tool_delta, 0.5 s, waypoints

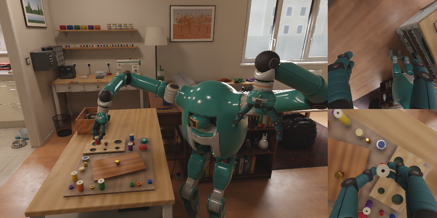R -364 544 1041, -23 95 -20, -64 1 77, 20, tips 0 -19 146, 12 19 147, -12 17 147. L 323 327 679, 0 100 0, -83 0 56, 126, tips 0 75 145, 12 -74 147, -12 -74 147. Base. Camera 662, 0 34 94, 100 1 0

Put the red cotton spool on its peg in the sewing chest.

R478679462500500500485t500508497i500492498m500495498 L500500500 B500500500
